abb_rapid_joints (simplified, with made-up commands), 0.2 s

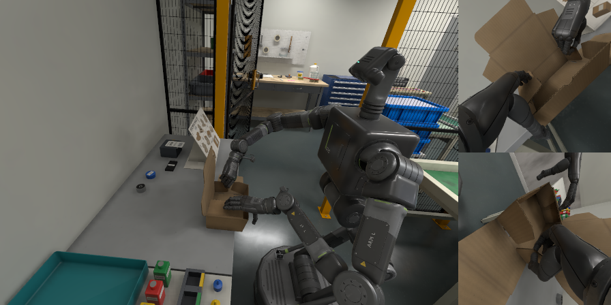R joints 59 45 -80 93 88 -37 -72, 494 -116 849, 46 7 -88, -15 99 0, 0, tips 18 36 106, 19 50 108, 7 45 63, -10 43 56, -22 42 51. L joints 22 41 -60 126 -10 -60 60, 407 83 870, 38 -12 -92, -87 29 -40, 96, tips 14 20 119, 22 -118 117, 5 -118 119, -12 -118 115, -28 -115 95. Torso joints 340. Base. Camera 450 716 1523, 3 -87 -49, -100 -6 5
T_ROB_R: MoveAbsJ [59.1,44.9,-80.1,93.4,88.5,-36.9,-71.8], v10, fine, tool0;
T_ROB_R: g_MoveTo 0.0;
T_ROB_R: Set_thumb [17.5,36.3,105.7];
T_ROB_R: Set_index [19.3,50.4,107.6];
T_ROB_R: Set_middle [6.7,45.1,62.7];
T_ROB_R: Set_ring [-9.9,42.9,55.8];
T_ROB_R: Set_little [-21.8,42.0,50.7];
T_ROB_L: MoveAbsJ [22.0,40.9,-59.7,125.6,-10.3,-59.7,59.6], v10, fine, tool0;
T_ROB_L: g_MoveTo 96.0;
T_ROB_L: Set_thumb [14.1,19.7,118.9];
T_ROB_L: Set_index [21.6,-117.8,116.7];
T_ROB_L: Set_middle [4.7,-117.6,118.7];
T_ROB_L: Set_ring [-12.5,-118.0,115.2];
T_ROB_L: Set_little [-28.3,-114.7,94.6];
Set_torso [340.4];
Set_base [0.0,0.0,0.0];

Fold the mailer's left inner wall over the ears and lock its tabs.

T_ROB_R: MoveAbsJ [58.9,44.8,-80.2,93.1,88.7,-36.9,-72.1], v10, fine, tool0;
T_ROB_R: g_MoveTo 0.5;
T_ROB_R: Set_thumb [17.8,49.4,99.5];
T_ROB_R: Set_index [23.3,35.4,94.7];
T_ROB_R: Set_middle [6.7,44.3,63.3];
T_ROB_R: Set_ring [-10.0,43.2,55.7];
T_ROB_R: Set_little [-21.0,41.1,51.3];
T_ROB_L: MoveAbsJ [21.4,38.9,-58.5,125.8,-13.0,-63.5,61.0], v50, fine, tool0;
T_ROB_L: Set_thumb [14.6,23.2,117.2];
T_ROB_L: Set_index [21.5,-116.6,117.4];
T_ROB_L: Set_middle [4.4,-117.0,119.0];
T_ROB_L: Set_little [-28.7,-114.8,94.3];
Set_base [-0.1,0.1,0.0];
